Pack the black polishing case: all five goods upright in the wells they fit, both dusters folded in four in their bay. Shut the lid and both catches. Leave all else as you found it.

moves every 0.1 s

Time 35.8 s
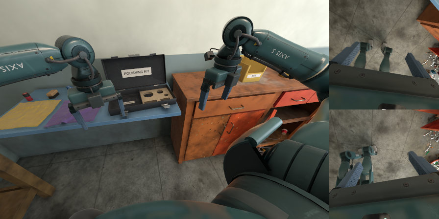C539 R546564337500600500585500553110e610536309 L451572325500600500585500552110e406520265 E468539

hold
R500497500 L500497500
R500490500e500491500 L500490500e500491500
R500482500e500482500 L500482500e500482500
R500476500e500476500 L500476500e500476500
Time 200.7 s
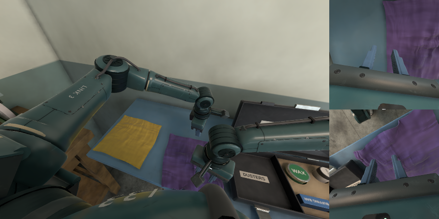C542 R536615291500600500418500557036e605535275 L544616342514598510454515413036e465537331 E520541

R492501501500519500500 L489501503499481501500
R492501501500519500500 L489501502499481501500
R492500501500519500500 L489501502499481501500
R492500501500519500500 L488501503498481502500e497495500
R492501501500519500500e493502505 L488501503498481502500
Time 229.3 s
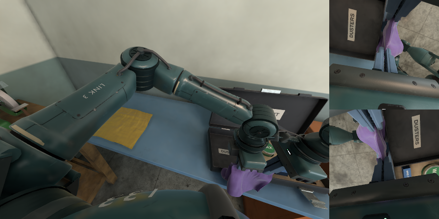C542 R584604292479598504521501598002e634538225 L566605297520598496479500402004e487530322 E520541

R508514540 L508514540e498514503
R508513540e492501533 L509513540e499515502
R508514539501500499500 L509514539e500516501
R508516537502500499500 L508516537501500499500e502516500
R508518535 L507517535502500499500e504515499
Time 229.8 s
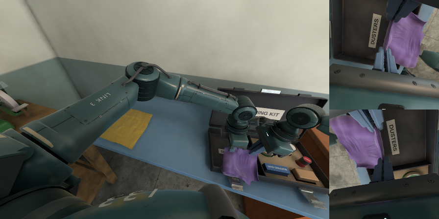C542 R588612313480598505521499598002e629540242 L571613318521598496479501402004e487539323 E520541

R507519533502500500500 L507519534e507515496
R507520532503500499500 L507520532502500499500
R506520526 L506519526503500499500
R504518521502500499500 L505518521
R503518516502500500500 L504518516502500500500
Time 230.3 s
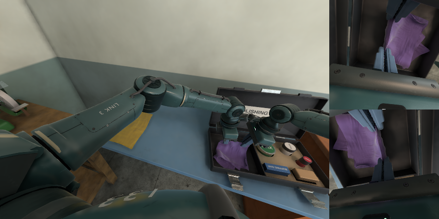C542 R591622327481598508521496598002e624546254 L574623332521598499479504402004e491547321 E520541

R503518513502500500500 L503519514502500499500
R503517511502500500500 L503517511503500499500
R502514509502500499500 L502514509
R501508505 L501508505
R500503502 L501503502
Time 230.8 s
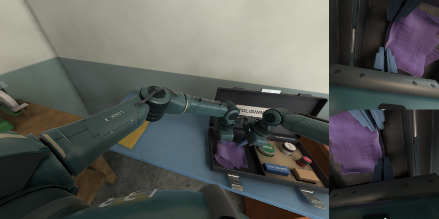C542 R592629332481598510520493598002e621551258 L575630337522598502479507402004e493553318 E520541

hold
hold
R500500500500500500522
hold
R500499500
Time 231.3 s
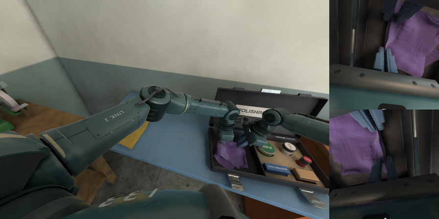C542 R592629332481598511520493598017e621551258 L575630337522598502479507402004e493553318 E520541

hold
hold
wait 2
L500499501
R500498500
R501491500
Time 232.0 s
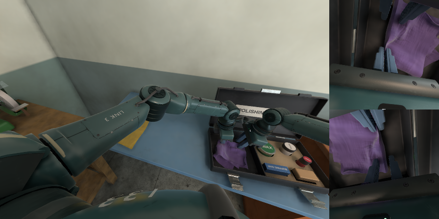C542 R592628332481598511520493598024e621550258 L575630337522598502479507402004e493553318 E520541

R502482498500501500500e504488497
R501475491499505500500
R499473482499510500500
R497480475498515499500 L501500503
R496489470497518499500 L501500505
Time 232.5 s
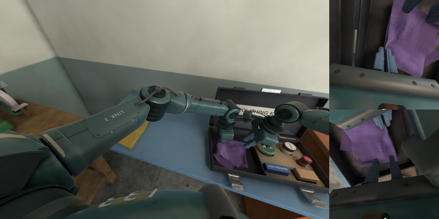C542 R591617324484598511537495593024e625543251 L575629338522598502479507402004e494553318 E520541

R495494469496518499500 L501500504
R495495470497518499500
R494496473497519499500e506492484
R493497477497519500500
R491498482497519500500
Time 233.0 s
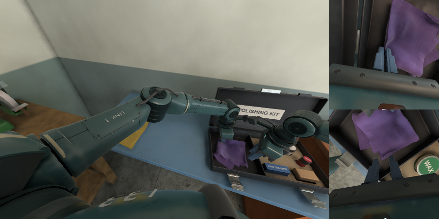C542 R588614309489599511566499575024e630539241 L575629338522598502479507402004e494553317 E520541

R491500486497519499500
R490501491497518499500
R489502496497518500500
R488503498497519500500
R489504499497519499500
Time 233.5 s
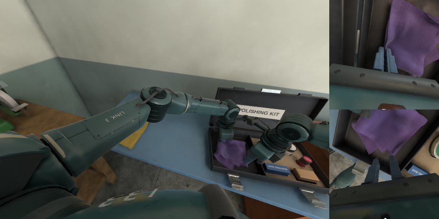C542 R583615306494599508587502548024e629540243 L575630338522598502479507402004e494553317 E520541

R488504500498519499500
R488504500498519499500e494498513
R488504500498518499500
R488503500498518499500
R488504499497519500500
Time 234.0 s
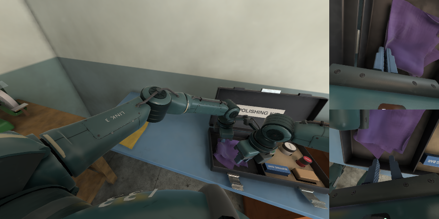C542 R576617306498600505599501516024e626540250 L575629338522598502479507402004e494553317 E520541

R488504499497519500500
R488504499498519499500
R488503500498518499500
R490503500498516500500
R492502500498513500500
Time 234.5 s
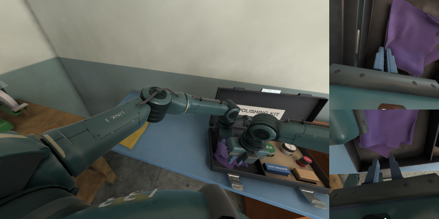C542 R571619305500600501599500484024e623542255 L575630338522598502479507402004e494553317 E520541

R495502499499508500500
hold
R500500500
hold
hold
hold
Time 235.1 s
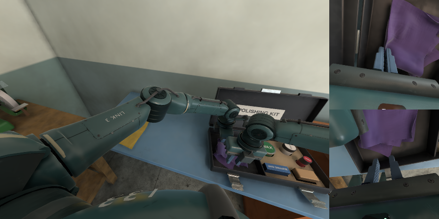C542 R570619305500600500598500479024e622542257 L575630338522598502479507402004e494553317 E520541

R499506500e498499503
R498513499
R496518499500500499500
R496521499 L500501500
R497519499
